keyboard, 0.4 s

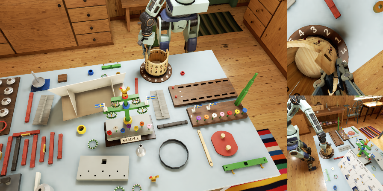R 22 1000 1055, 1 100 0, -97 1 26, 9. Base. Camera 1108, 0 81 58, 100 0 0

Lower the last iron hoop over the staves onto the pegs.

> z14
